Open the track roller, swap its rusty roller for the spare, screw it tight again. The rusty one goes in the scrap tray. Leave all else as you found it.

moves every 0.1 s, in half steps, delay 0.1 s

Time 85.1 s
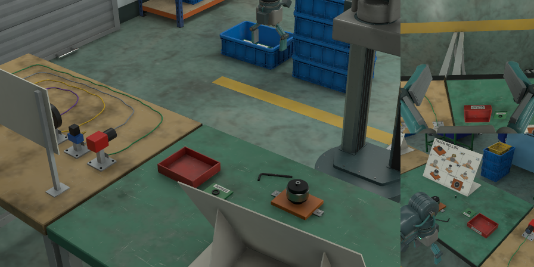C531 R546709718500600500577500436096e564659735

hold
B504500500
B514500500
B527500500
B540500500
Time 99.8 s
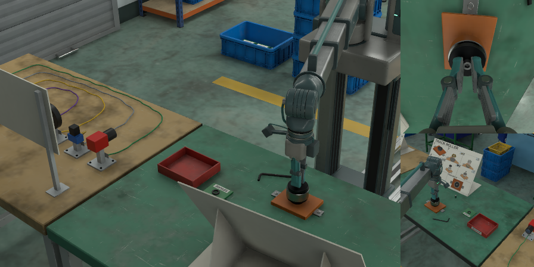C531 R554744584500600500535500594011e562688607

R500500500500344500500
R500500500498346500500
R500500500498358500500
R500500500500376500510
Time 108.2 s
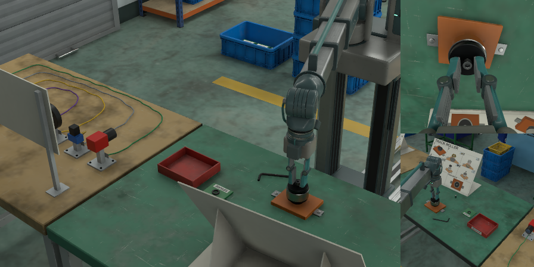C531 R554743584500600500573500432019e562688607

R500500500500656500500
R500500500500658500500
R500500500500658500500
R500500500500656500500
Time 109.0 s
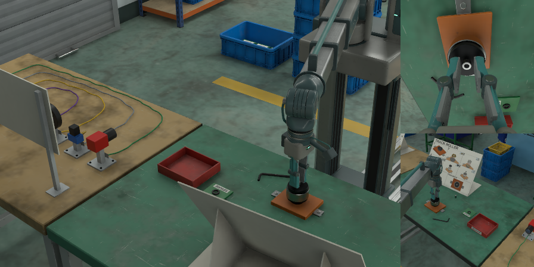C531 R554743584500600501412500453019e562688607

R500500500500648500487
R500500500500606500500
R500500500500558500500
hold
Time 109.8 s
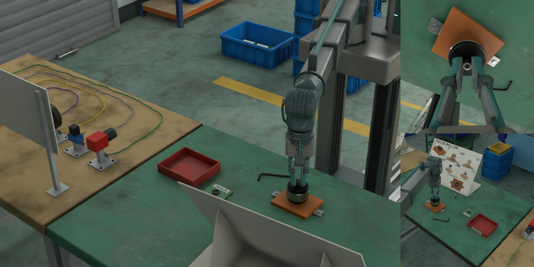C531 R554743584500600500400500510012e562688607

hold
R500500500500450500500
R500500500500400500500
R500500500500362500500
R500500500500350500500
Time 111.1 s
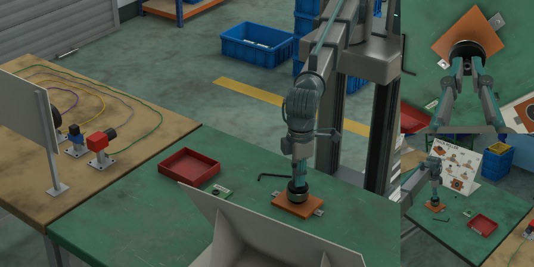C531 R554743584500600500552500414012e562688607

R500500498500342500500
R500500498500344500500
R500500498500344500500
R500500498500344500500
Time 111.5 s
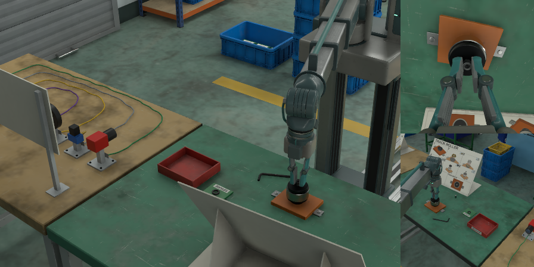C531 R554743584500600500597500476012e562688607

R500500498500344500500
R500500498500344500500
R500500498500344500500
R500500498500344500500
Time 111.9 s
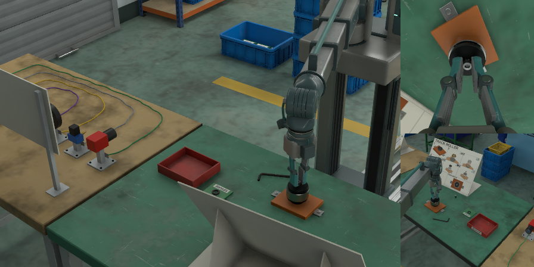C531 R554743584500600500579500561012e562688607

R500500498500344500500
R500500498500344500500
R500500498500344500500
R500500500500346500500
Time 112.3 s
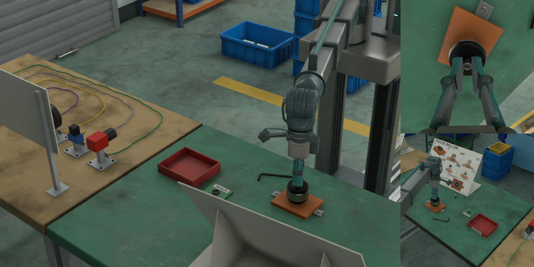C531 R554743584500600500502500600012e562688607

R500500500500358500500
R500500500500376500510
R500500500500402500507
R500500500500436500500
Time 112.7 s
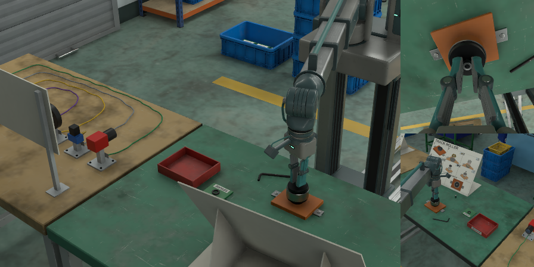C531 R554743584500600500431500572016e562687607

R500500500500504500500
R500500500500572500500
R500500500500622500500
R500500500500642500500
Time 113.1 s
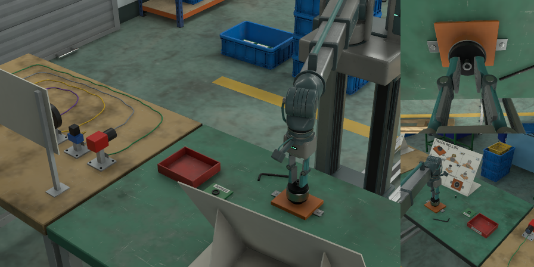C531 R554743584500600500435500576019e562687607

R500500500500646500500
R500500500500648500500
R500500500500648500500
R500500500500648500500
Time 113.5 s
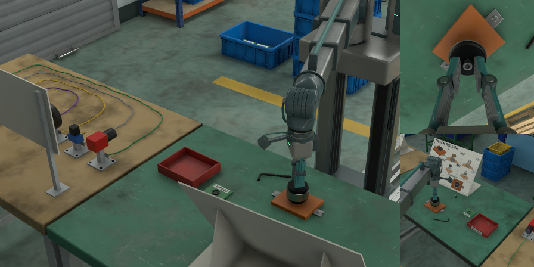C531 R554743584500600500523500597019e562687607

R500500500500648500500
R500500500500648500500
R500500500500648500500
R500500500500648500500
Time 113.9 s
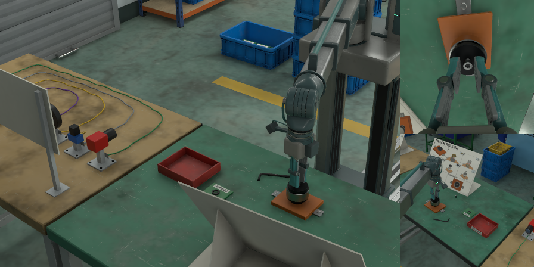C531 R554743584500600500583500556019e562687607

R500500500500648500500
R500500500500648500500
R500500500498648500500
R500500500498648500500
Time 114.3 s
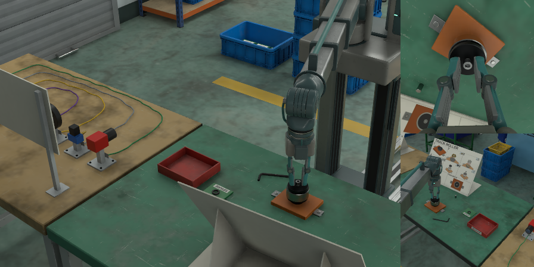C531 R554743584500600500597500475019e562687607

R500500500500648500500
R500500500500648500500
R500500500500648500500
R500500500500648500500
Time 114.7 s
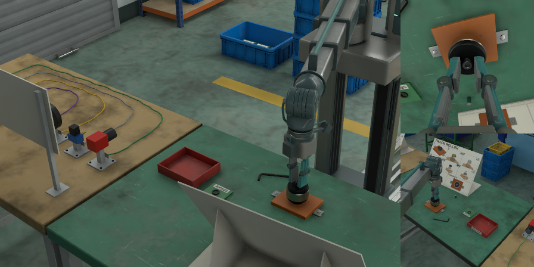C531 R554743584500600500545500411019e562687607

R500500500500648500500
R500500500500640500487
R500500500500600500500
R500500500498554500500
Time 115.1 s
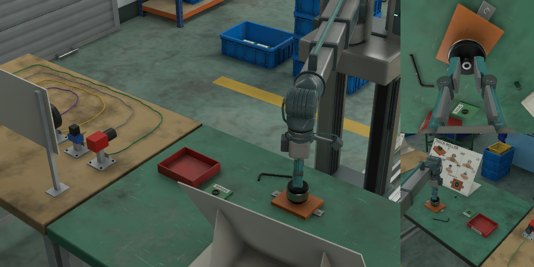C531 R554743584500600501459500409019e562687607

hold
R500500498498506500500
hold
hold
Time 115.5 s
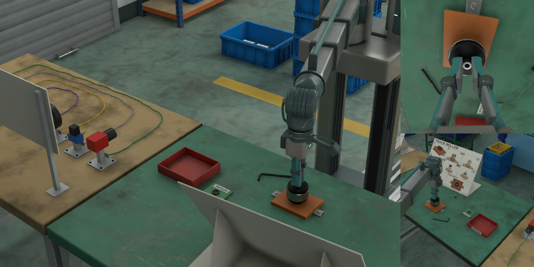C531 R554743584500600500451500413012e562687607

hold
R500500498500452500500
R500500498500406500500
R500500498500368500500
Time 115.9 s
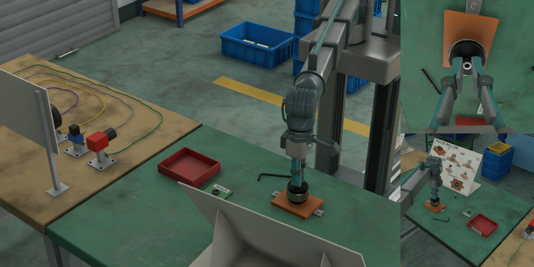C531 R554743584500600500462500408012e562687607

R500500498500356500500
R500498500500352500500
R500498500500352500500
R500498500500354500500
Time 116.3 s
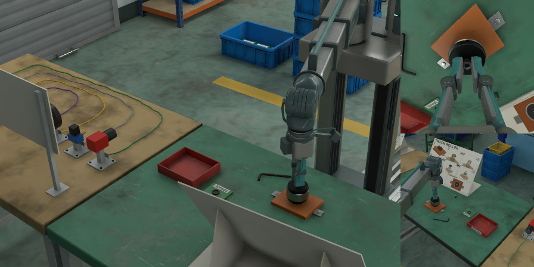C531 R554743584500600500541500409012e562687607

R500498500500354500500
R500498500500354500500
R500498500500352500500
R500498500500352500500
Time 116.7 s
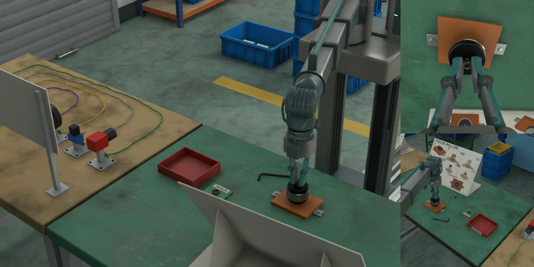C531 R554743584500600500595500469012e562687607

R500498500500352500500
R500498500500354500500
R500498500500354500500
R500498500500354500500
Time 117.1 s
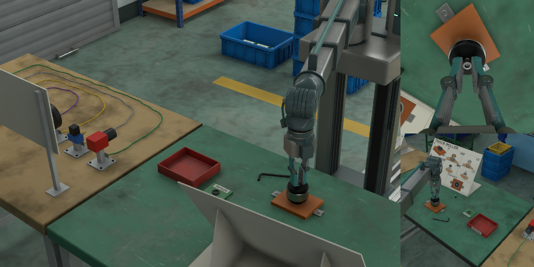C531 R554743584500600500586500551012e562687607

R500498500500352500500
R500498500500352500500
R500498500500354500500
R498496500500354500500
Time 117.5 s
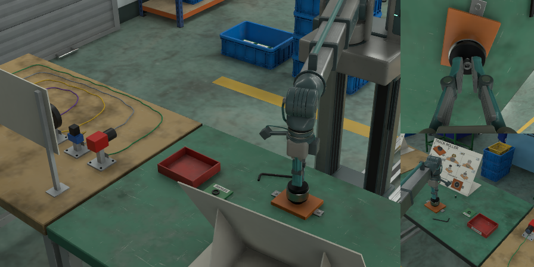C531 R554743584500600500519500598012e562687607

R498496500500356500500
R498496500498364500500
R500498500498380500500
R500500500500404500500
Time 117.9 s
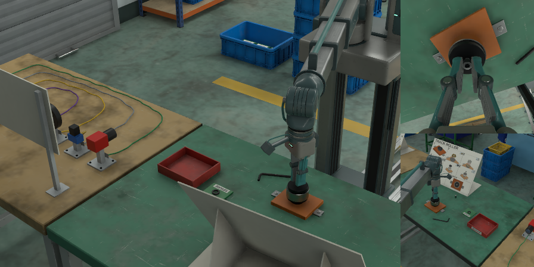C531 R554742584500600500443500582012e562687607

R502500500500430500500
R500500500500458500500
hold
hold
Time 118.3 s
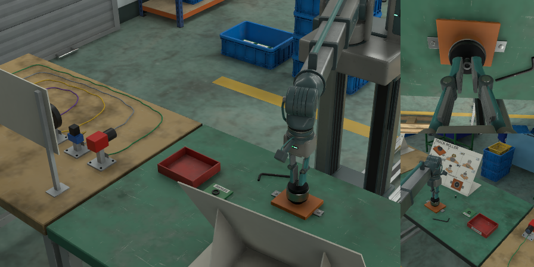C531 R554742584500600500416500554012e562687607

R500500500500498500500
hold
hold
R500502500
R500504500500500500540
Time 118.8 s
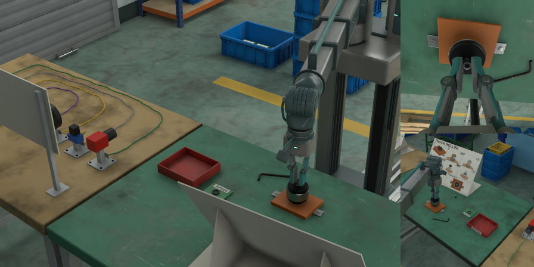C531 R554742584500600500415500552012e562687607

R500506500500500500540
R500504500500500500540
R500502500500500500540
R500500500500500500540
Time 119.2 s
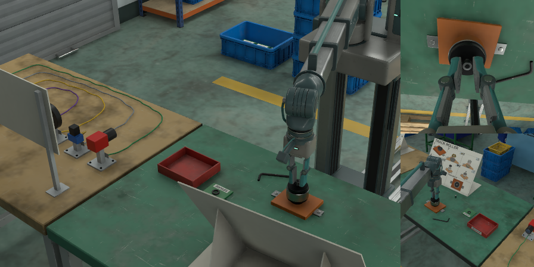C531 R554743584500600500415500552027e562687607

R500500500500500500533
hold
hold
hold
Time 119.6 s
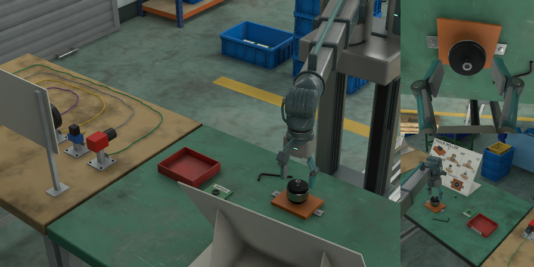C531 R554743584500600500415500552067e562687607

R500512500
R500522500
R500526500
R500520500
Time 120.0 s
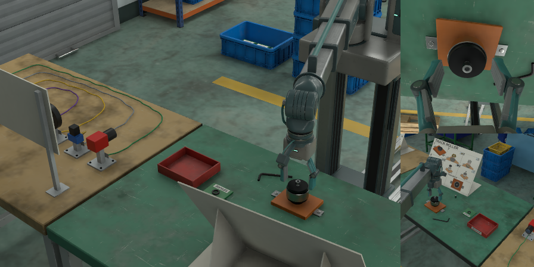C531 R554746584500600500415500552066e562690607

hold
hold
hold
R500500500500500500477
hold
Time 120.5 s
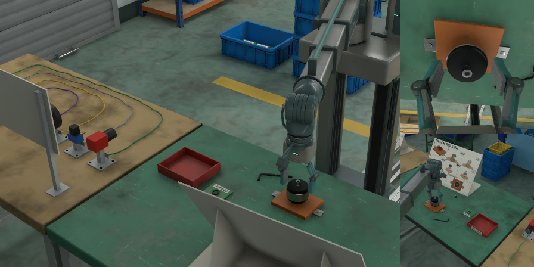C531 R554747584500600500415500552067e562691607

hold
hold
hold
hold
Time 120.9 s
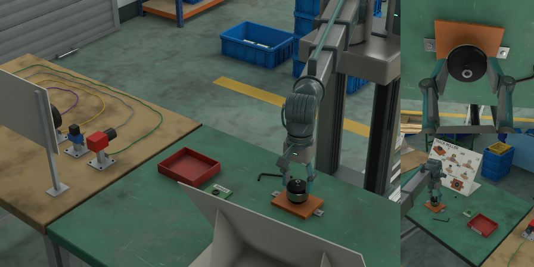C531 R554747584500600500415500552053e562691607

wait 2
R500496500
R500494500
R500490500
R500486500
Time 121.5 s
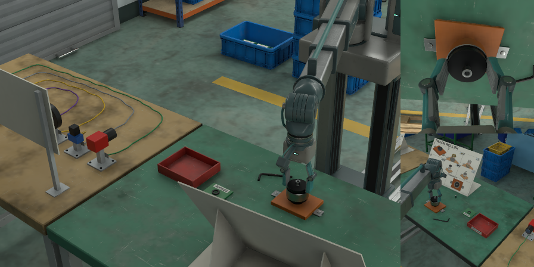C531 R554747584500600500415500552053e562691607

R500486500
R500484500
R500470500
R500454498
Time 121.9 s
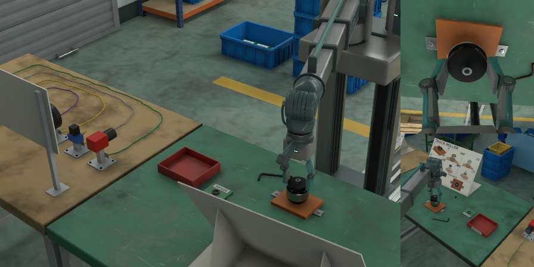C531 R554744584500600500415500552053e562688607

R498436492
R495432478
R486450437
R476480398
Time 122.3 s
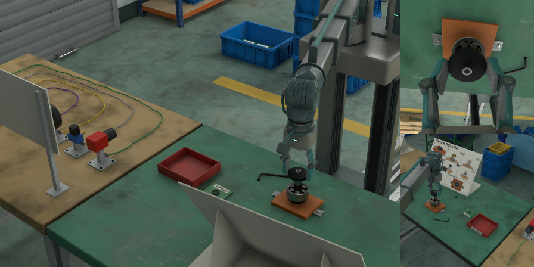C531 R553734580500600500415500552053e561679604

R470512370
R468536368
R476566400
R485590441
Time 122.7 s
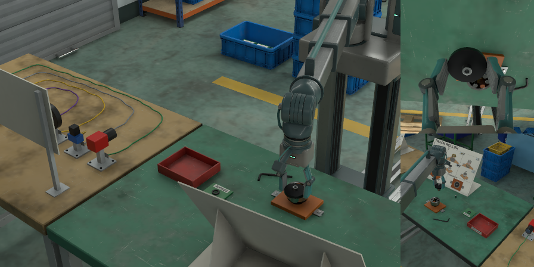C531 R548738559500600500415500552053e556683583

R495590476
R498576494
R500552500
R500536502
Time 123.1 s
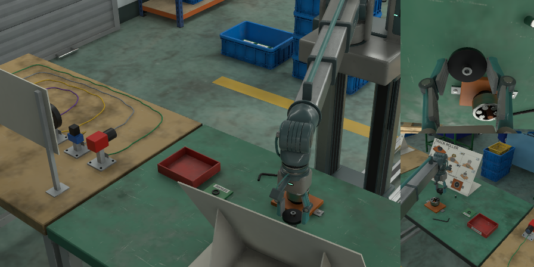C531 R548752556500600500415500552053e555695580

R500520500
hold
hold
hold
R500502500500500500519
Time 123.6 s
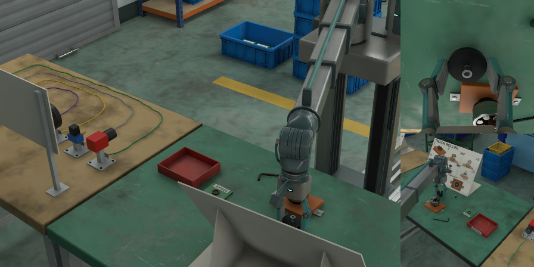C531 R548755556500600500415500552053e555698580

hold
hold
hold
hold
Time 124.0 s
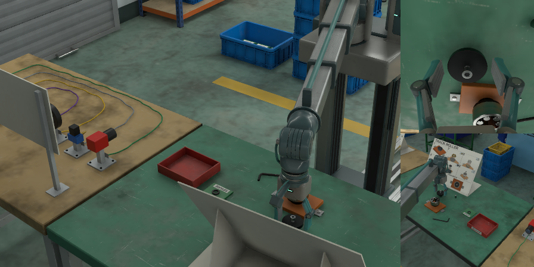C531 R548755556500600500415500552072e555698580

hold
R500486500
R500462500
R503438512500514500500
R506426530500538500500
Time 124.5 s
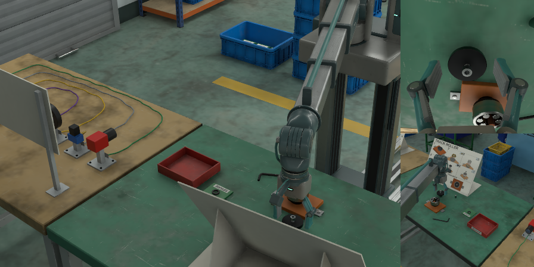C531 R548750557500600500416500554072e555694581

R513436555500568500500
R517460577500594500500
R523480592500612500500
R524492598502620500500
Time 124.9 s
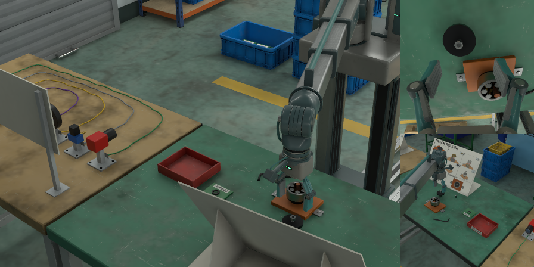C531 R550742566500600500442500581072e558686592

R522502594502616498500
R519518581500602500500
R514534561500576500500
R510550535500544500500
